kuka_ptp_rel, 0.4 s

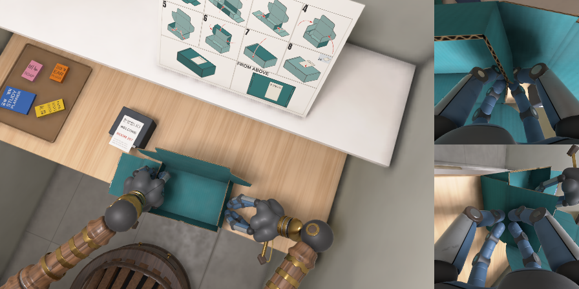R joints 48 22 -31 68 60 -104 -65, 611 -297 100, -3 78 -63, 64 50 59, 16, tips 0 -18 179, 18 0 179, 0 18 179, -19 0 179. L joints -37 4 4 92 -17 -72 -8, 624 -18 48, 48 2 -88, -64 69 -33, 6, tips 0 13 176, 11 -1 178, 0 -13 174, -10 0 178. Torso joints 564. Base. Camera 573 -261 1134, 21 8 -97, 35 -94 0

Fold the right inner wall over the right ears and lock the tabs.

R: PTP_REL {A1 -1.04, A2 -0.37, A3 -0.11, A4 -0.64, A5 0.39, A6 0.80, A7 0.16}
R: GRIP(16.5)
R: SET_index({index_x 0.9, index_y -0.1, index_z 0.6})
L: PTP_REL {A1 0.01, A2 0.05, A3 0.01, A4 -0.07, A5 0.01, A6 0.01, A7 -0.02}
L: GRIP(0.0)
L: SET_thumb({thumb_x 0.0, thumb_y -0.4, thumb_z -1.1})
L: SET_middle({middle_x -1.1, middle_y -0.4, middle_z -0.2})
L: SET_ring({ring_x -1.0, ring_y -0.3, ring_z -0.1})
